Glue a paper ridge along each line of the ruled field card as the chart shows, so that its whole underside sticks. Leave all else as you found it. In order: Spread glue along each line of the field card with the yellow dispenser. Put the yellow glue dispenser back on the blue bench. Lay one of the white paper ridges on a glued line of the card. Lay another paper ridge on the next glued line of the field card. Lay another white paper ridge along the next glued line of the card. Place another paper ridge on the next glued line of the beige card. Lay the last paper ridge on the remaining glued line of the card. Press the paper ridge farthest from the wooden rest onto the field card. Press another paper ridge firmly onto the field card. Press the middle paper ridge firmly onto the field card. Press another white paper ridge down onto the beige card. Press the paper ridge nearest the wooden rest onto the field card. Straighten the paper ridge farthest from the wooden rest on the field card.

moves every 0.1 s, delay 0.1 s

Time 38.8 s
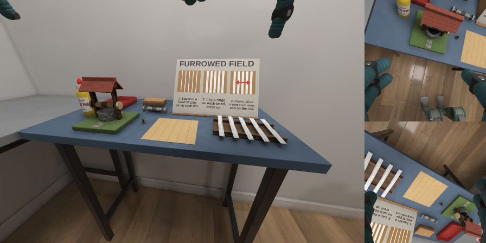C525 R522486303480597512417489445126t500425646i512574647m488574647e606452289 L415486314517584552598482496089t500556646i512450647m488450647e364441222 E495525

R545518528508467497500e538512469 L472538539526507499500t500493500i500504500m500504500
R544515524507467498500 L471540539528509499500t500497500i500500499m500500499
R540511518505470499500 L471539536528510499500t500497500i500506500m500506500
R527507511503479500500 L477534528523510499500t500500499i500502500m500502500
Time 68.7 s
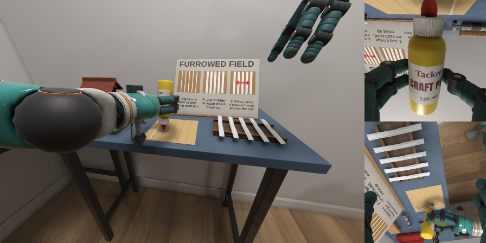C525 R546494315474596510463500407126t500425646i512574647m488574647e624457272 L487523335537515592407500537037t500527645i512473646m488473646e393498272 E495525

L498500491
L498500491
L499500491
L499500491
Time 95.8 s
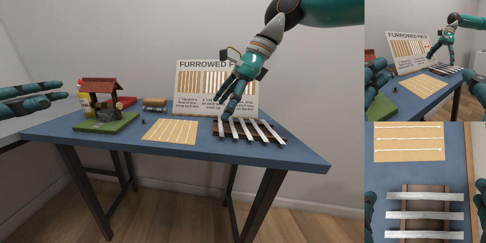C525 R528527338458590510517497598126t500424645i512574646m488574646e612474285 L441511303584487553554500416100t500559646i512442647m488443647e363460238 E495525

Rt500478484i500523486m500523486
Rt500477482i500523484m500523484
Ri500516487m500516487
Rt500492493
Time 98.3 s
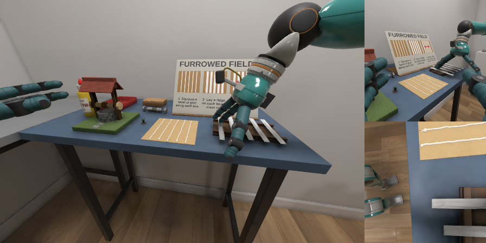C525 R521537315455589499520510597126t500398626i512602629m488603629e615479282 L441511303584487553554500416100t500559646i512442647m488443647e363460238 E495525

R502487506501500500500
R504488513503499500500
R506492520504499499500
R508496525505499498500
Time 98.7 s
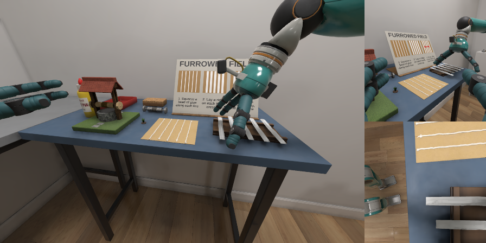C525 R523532321456590503519506598126t500398626i512602629m488603629e615476282 L441511303584487553554500416100t500559646i512442647m488443647e363459238 E495525

R509498528506499499500
R509498527506499499500
R507498523505500499500
R505499518504500499500
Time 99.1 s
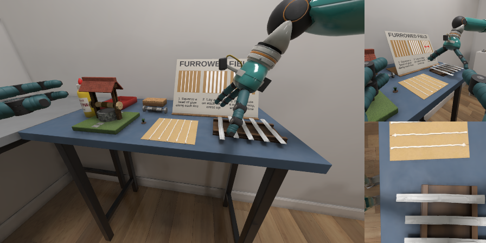C525 R526532331457590509518498598126t500398626i512602629m488603629e614476283 L441511303584487553554500416100t500559646i512442647m488443647e363459238 E495525

R503500509
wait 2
R500500500
hold
R501503501t500508507i500490506m500490506
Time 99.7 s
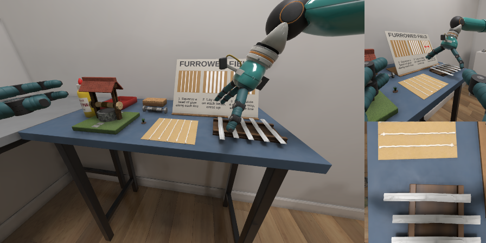C525 R527532334458590511518497598126t500398626i512602629m488603629e613476284 L441511303584487553554500416100t500559646i512442647m488443647e363459238 E495525

R501509502t500502501i500499501m500498501
R501515502t500507505i500495504m500495504
R500516502t500506505i500495502m500495502
R500514501t500504504i500496502m500495503
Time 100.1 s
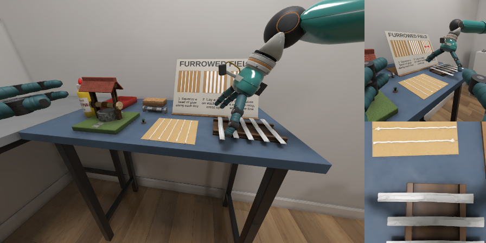C525 R527537335458590511518497598126t500405631i512597633m488596633e613479284 L441511303584487553554500416100t500559646i512442647m488443647e363459238 E495525

R500511500t500504504i500497501
R501507500t500501501
Rt500508505i500494503m500494503
R500501500t500501501i500497502m500497502
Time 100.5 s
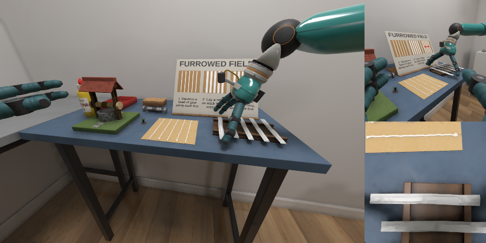C525 R527540335458590511518497598126t500409635i512593634m488592635e613480283 L441511303584487553554500416100t500559646i512442647m488443647e363459238 E495525

Rt500506504i500497502
Rt500498498
Rt500508505i500492505m500492505
Rt500510506i500488508m500487508
Rt500510507i500488508m500488508
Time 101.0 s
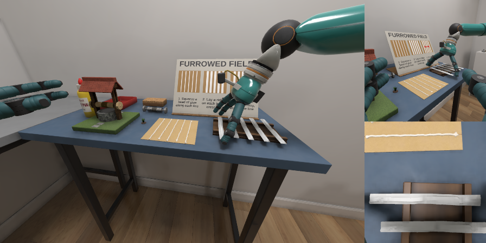C525 R527540335458590511518497598126t500416640i512585640m488585640e613480283 L441511303584487553554500416100t500559646i512442647m488443647e363459238 E495525

Rt500499499i500500501m500499500
Rt500497498i500503498m500501499
Rt500501500i500501499m500498501
Rt500503502i500498501m500497502
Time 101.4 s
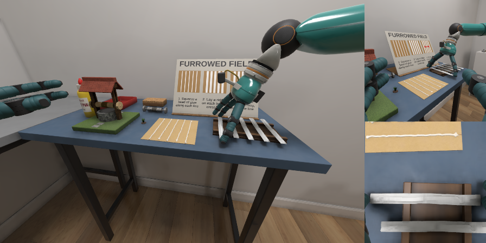C525 R527540335458590511518497598126t500416640i512583641m488583641e613480283 L441511303584487553554500416100t500559646i512442647m488443647e363459238 E495525

hold
hold
hold
R500499500
R500497500
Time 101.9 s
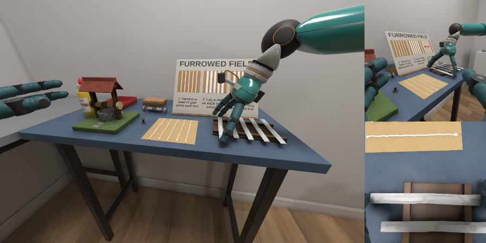C525 R527540335458590511518497598126t500418641i512580643m488582642e613480283 L441511303584487553554500416100t500559646i512442647m488443647e363459238 E495525

R500492500
R499487500e500491502
R494481501e497489504
R486478501500499500500e492491508
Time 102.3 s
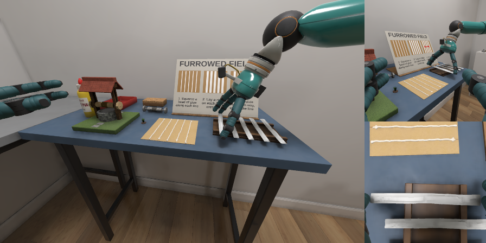C525 R526535335458590511518496598126t500418641i512580643m488582642e612477284 L441511303584487553554500416100t500559646i512442647m488443647e363459238 E495525

R469483502499497501500e480498517
R455495502499497501500
R450507502500497500500
R455516501501497499500
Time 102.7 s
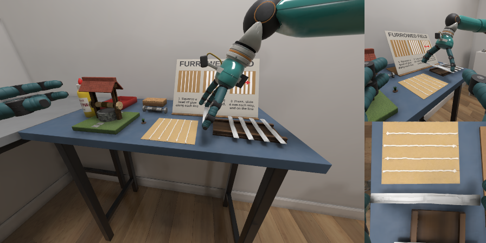C525 R507533335457590508513497599126t500418641i512580643m488582642e601479293 L441511303584487553554500416100t500559646i512442647m488443647e363459238 E495525

R473520500
R490516500
R499510500
hold
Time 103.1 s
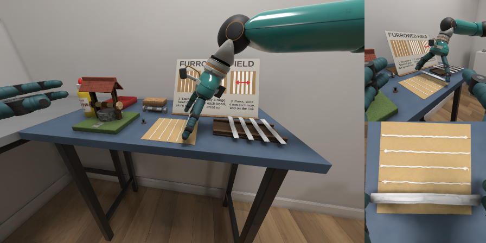C525 R502538335457590508512497599126t500418641i512580643m488582642e594483295 L441511303584487553554500416100t500559646i512442647m488443647e363459238 E495525

hold
hold
R500505499
R500511499499499500500
R500512499m500496502
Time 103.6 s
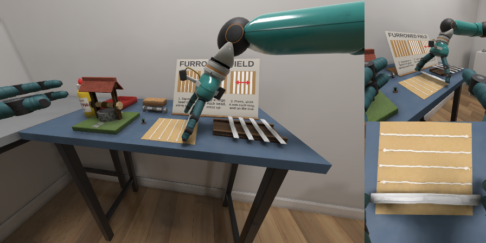C525 R502541335457590508512497599126t500418641i512580643m488582642e594485295 L441511303584487553554500416100t500559646i512442647m488443647e363459238 E495525

R500509500
hold
hold
hold
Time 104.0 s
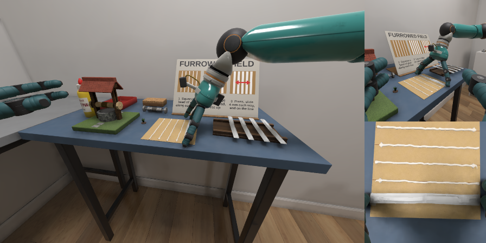C525 R502543335457590507511498599126t500417641i512580643m488582642e594486295 L441511303584487553554500416100t500559646i512442647m488443647e363459238 E495525

Rt500501501m500499501
Rt500499500m500500501
Rt500498499i500502499m500501499
Rt500497498i500503498m500503498
Rt500496497i500505497m500504497
Rt500493494i500508494m500507494
Rt500494496
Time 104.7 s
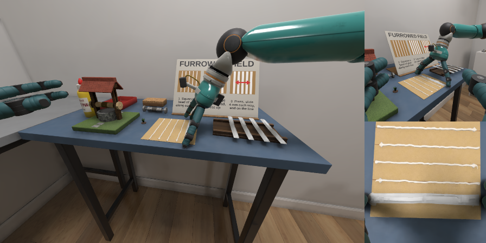C525 R502543335457590507511497599126t500414639i512584641m488585640e594486295 L441511303584487553554500416100t500559646i512442647m488443647e363459238 E495525

Rt500496497i500505496m500504497
hold
hold
hold
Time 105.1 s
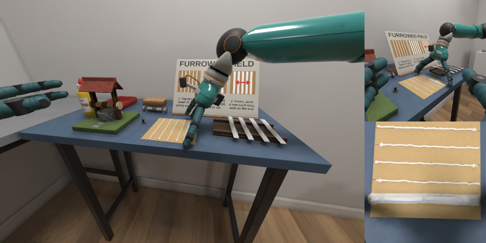C525 R502543335457590507511497599126t500409635i512590636m488590636e594486295 L441511303584487553554500416100t500559646i512442647m488443647e363459238 E495525

hold
R500498500
R500493500
R504485500
R510477500
R522475500e520482493
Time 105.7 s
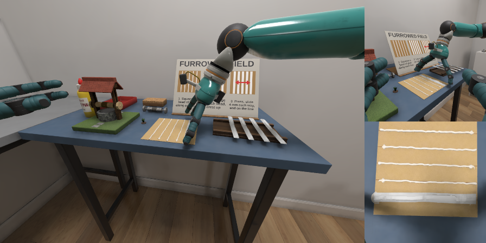C525 R504538335457590507511497599126t500409635i512590636m488590636e596483295 L441511303584487553554500416100t500559646i512442647m488443647e363459238 E495525

R538478499e531481486
R550484499500501500500e538484478
R555492498e538487474
R555496497500501500500e536487471
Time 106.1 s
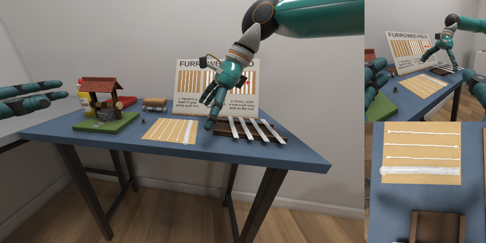C525 R521530335457590508513497599126t500409635i512590636m488590637e611476286 L441511303584487553554500416100t500559646i512442647m488443647e363459238 E495525

R554501496499502500500e533488470
R553502496
R550503495500502499500
R541502495
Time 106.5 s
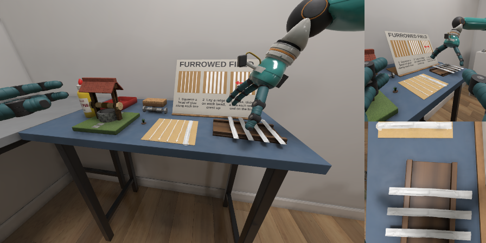C525 R544531333457590509515497599126t500409635i512590636m488590637e623471273 L441511303584487553554500416100t500559646i512442647m488443647e363460238 E495525

R527502497500501500500
R515502499500501500500
R506501500
hold
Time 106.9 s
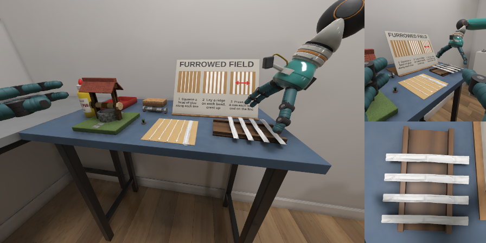C525 R555531332458590510517497598126t500409635i512590636m488590637e627469268 L441511303584487553554500416100t500559646i512442647m488443647e363460238 E495525

hold
R500507500
R500514500
R501518501499501500500
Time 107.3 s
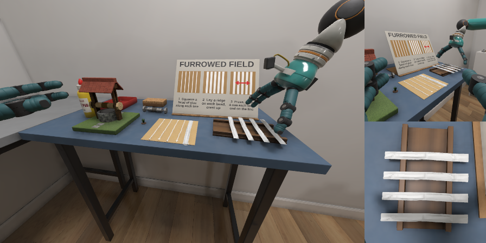C525 R555534332458590510517497598126t500409635i512590636m488590637e627470268 L441511303584487553554500416100t500559646i512442647m488443647e363460238 E495525

R501516501
R500513500
R500510500
hold
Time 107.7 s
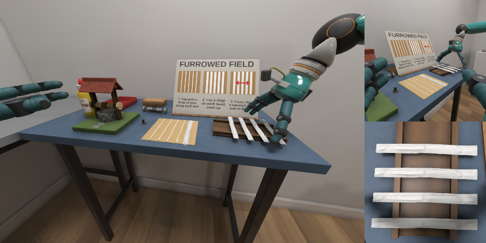C525 R555540332458590510518497598126t500409635i512590636m488590637e626473269 L441511303584487553554500416100t500559646i512442647m488443647e363460238 E495525

hold
hold
R500500500t500509506i500492505m500491506
Rt500513509i500489508m500487509
Ri500489508
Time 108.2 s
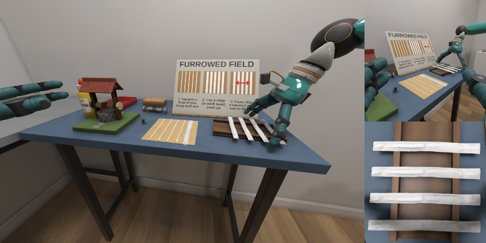C525 R555541332458590510518497598126t500415640i512585640m488584641e626473269 L441511303584487553554500416100t500559646i512442647m488443647e363460238 E495525

Rt500505503i500495503m500494503
Rt500499499i500495503m500499500
Rt500503501i500499500m500494502
hold
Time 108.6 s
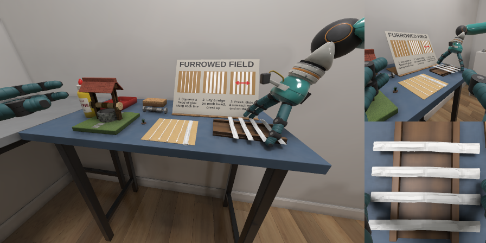C525 R555541332458590510518497598126t500418642i512579644m488582643e626473269 L441511303584487553554500416100t500559646i512442647m488443647e363460238 E495525

Rm500495503
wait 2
R500499500
R500497500
R500493500
R499488500
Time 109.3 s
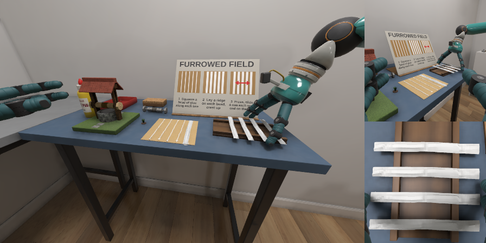C525 R555539332458590510518497598126t500418642i512579644m488582643e626472269 L441511303584487553554500416100t500559646i512442647m488443647e363460238 E495525

R495481501
R488477502
R472480505500499501500e489498516
R456486507500497502500e480505526
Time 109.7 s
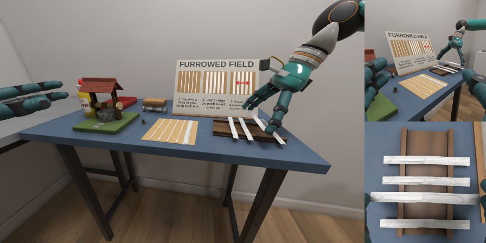C525 R549530333457590510517497598126t500418642i512579644m488582643e624470272 L441511303584487553554500416100t500559646i512442647m488443647e363460238 E495525

R447492507
R445495506500498501500 L500500501
R445500505
R445503505500498500500
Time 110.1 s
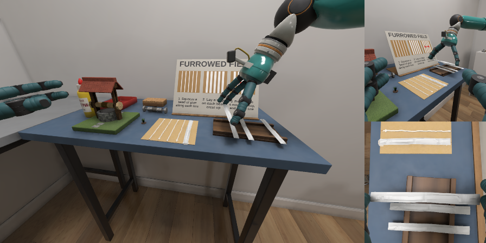C525 R526528336456589508514498599126t500418642i512579644m488582643e612475285 L441511303584487553554500416100t500559646i512442647m488443647e363460238 E495525

R446507503
R448511502501499500500e461509523
R452515500501499499500
R458518499
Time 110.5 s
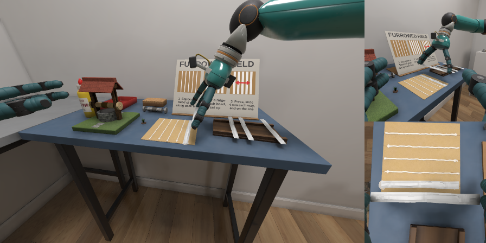C525 R503532337457590507511497599126t500418642i512579644m488582643e595480296 L441511303584487553554500416100t500559646i512442647m488443647e363459238 E495525

R475519499
R490515500
R499509500
hold
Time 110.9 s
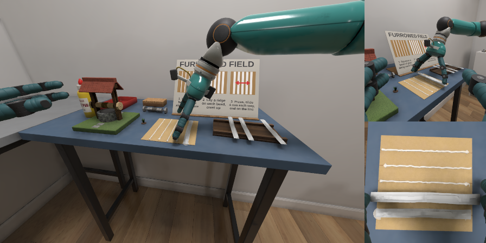C525 R496539336457590507511497599126t500418642i512579644m488582643e589484297 L441511303584487553554500416100t500559646i512442647m488443647e363460238 E495525

hold
hold
R501505500
R502510500
R501512500
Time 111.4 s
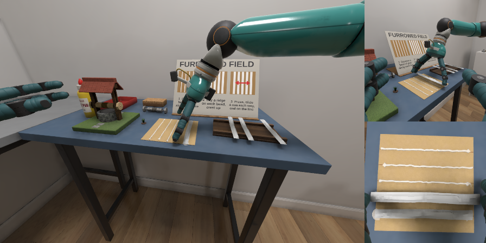C525 R497541336457590507511497599126t500418642i512579644m488582643e589485297 L441511303584487553554500416100t500559646i512442647m488443647e363460238 E495525

R500509500
hold
Rt500504502m500496501
hold
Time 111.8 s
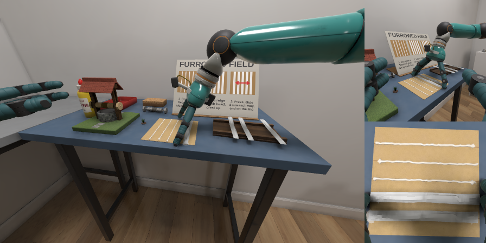C525 R497543336457590507511498599126t500418642i512579644m488581643e589487297 L441511303584487553554500416100t500559646i512442647m488443647e363460238 E495525

hold
Rt500502501m500498501
Rt500500499m500500501
Rt500498499i500502499m500501500
Rt500497498i500503498m500502499
Rt500496498i500505497m500503498
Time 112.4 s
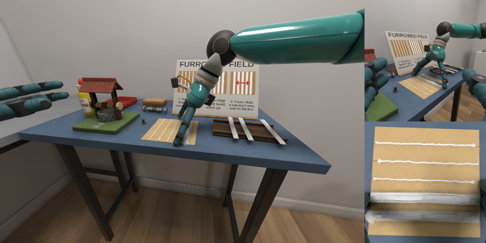C525 R497543336457590507511498599126t500416640i512580643m488583642e589487297 L441511303584487553554500416100t500559646i512442647m488443647e363460238 E495525

Rt500492494i500509494m500509493
Rt500491493m500509492
Rt500494495m500505495
R500500500t500498499i500503498m500501499
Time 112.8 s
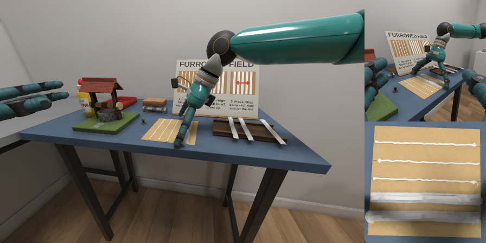C525 R497544336457590507511497599126t500408634i512588638m488591635e589487297 L441511303584487553554500416100t500559646i512442647m488443647e363460238 E495525

Rt500501501i500502499
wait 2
R500497500
R500492500
R504485500
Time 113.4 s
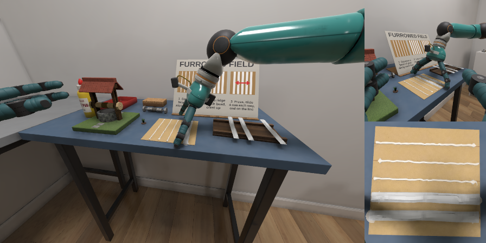C525 R497541336457590507511497599126t500409635i512590637m488590636e589486297 L441511303584487553554500416100t500559646i512442647m488443647e363460238 E495525

R510477501
R522474501
R538478502500501500500e531483489
R550487501500502500500e538484482
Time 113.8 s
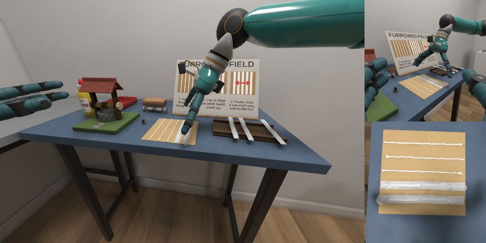C525 R509532337457590508513497599126t500409635i512590637m488590636e597480294 L441512303584487553554500416100t500559646i512442647m488443647e363460238 E495525

R554493500500502500500
R553497499500502500500
R550502499499502499500
R541502499500502499500
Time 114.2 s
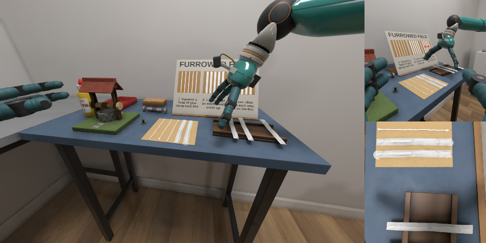C525 R531531337458590510516497599126t500409635i512590637m488590636e613476284 L441512303584487553554500416100t500559646i512442647m488443647e363460238 E495525

R528502499
R516502499
hold
R501500500
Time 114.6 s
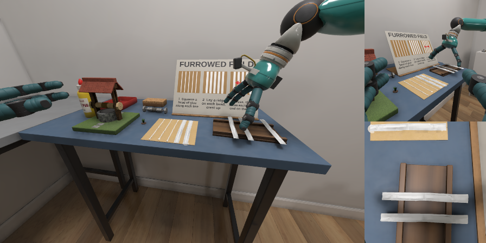C525 R537532336458590510517496599126t500409635i512590637m488590636e618474279 L441511303584487553554500416100t500559646i512442647m488443647e363460238 E495525

hold
hold
R500507500
R499514501499501500500
R499517501
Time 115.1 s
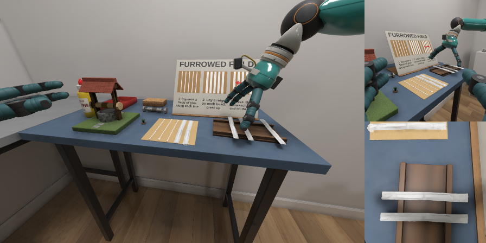C525 R537534336458590510517497599126t500409635i512590637m488590636e617476280 L441511303584487553554500416100t500559646i512442647m488443647e363460238 E495525

R500516500
R500514499
R500510500
hold
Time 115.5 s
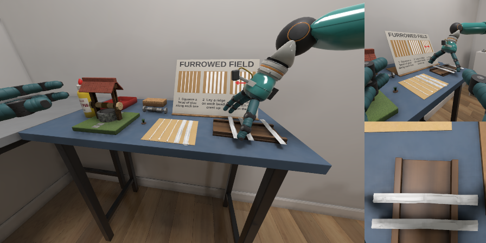C525 R537540337458590510517497598126t500409635i512590637m488590636e617479280 L441511303584487553554500416100t500559646i512442647m488443647e363460238 E495525

R500501500
hold
hold
Rt500509506i500491506m500491506
Rt500513508i500487508m500487508
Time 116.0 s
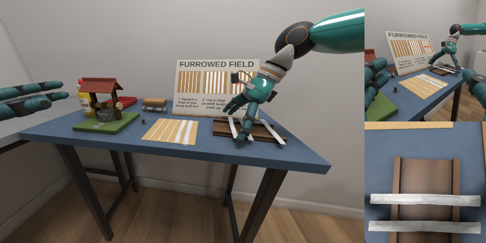C525 R537540337458590510517497598126t500410636i512589637m488589637e617479280 L441511303584487553554500416100t500559646i512442647m488443647e363460238 E495525

Rt500509506i500491506m500491506
Rt500501501i500499501m500499501
Ri500501499m500500499
Rt500501501i500499500m500498501
hold
Rt500503501
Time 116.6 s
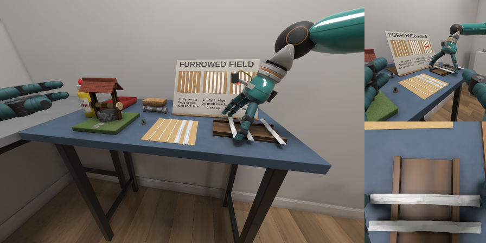C525 R537540337458590510517497598126t500418641i512580643m488582642e617479280 L441511303584487553554500416100t500559646i512442647m488443647e363460238 E495525

Rm500498501
Rt500502501i500499501m500497502
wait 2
R500499500t500502501
R500496500t500503501i500499500
R500491500
R497484500
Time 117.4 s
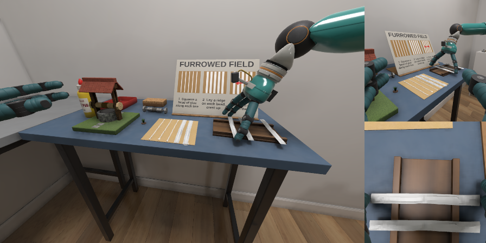C525 R537538337458590510517497598126t500418641i512578644m488582642e617478280 L441511303584487553554500416100t500559646i512442647m488443647e363460238 E495525

R492478501e498488505
R480478502500499501500
R463483503500498501500
R450489504499498501500
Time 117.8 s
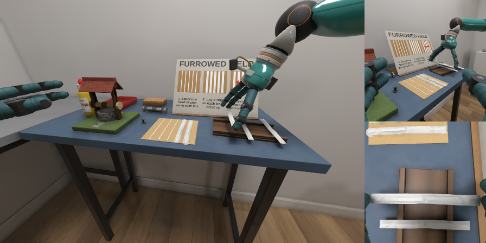C525 R531530337457590510517497599126t500418641i512578644m488582642e612475285 L441511303584487553554500416100t500559646i512442647m488443647e363459238 E495525

R445495503499498501500
R445502502
R446508501501498500500e459508522
R450514500501498499500e459508519
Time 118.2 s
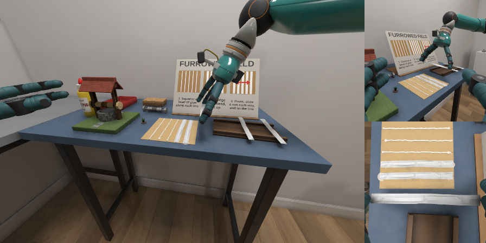C525 R505530338456590507513498599126t500418641i512578644m488582642e596479296 L441511303584487553554500416100t500559646i512442647m488443647e363459238 E495525

R454517499e462510514
R466519498501499500500
R483517499501499500500
R496514500
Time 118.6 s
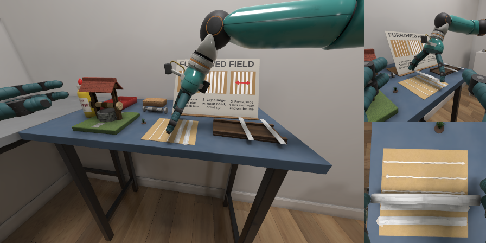C525 R490538337457590507511497599126t500418641i512578644m488582642e583483300 L441511303584487553554500416100t500559646i512442647m488443647e363460238 E495525

hold
hold
hold
R500505499500501500500
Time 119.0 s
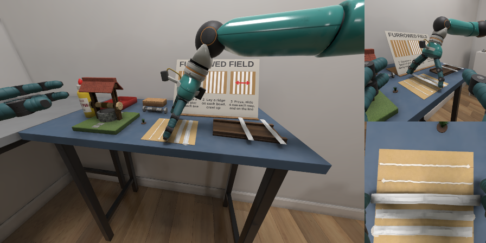C525 R490539338457590507511497599126t500418641i512578644m488582642e583484300 L441511303584487553554500416100t500559646i512442647m488443647e363460238 E495525

R500510499
R500511499
R500508500
R500504500
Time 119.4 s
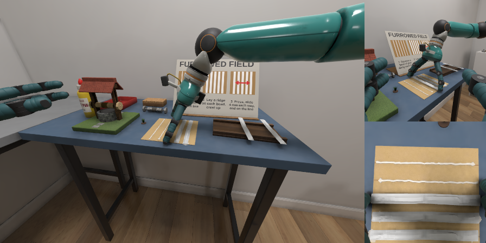C525 R490543337457590507512497599126t500418641i512578644m488582642e583486299 L441511303584487553554500416100t500559646i512442647m488443647e363460238 E495525

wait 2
Rt500501501m500498501
R500501500t500499500m500499500
Rt500498499i500502499m500502499
Rt500497498i500503498m500503498
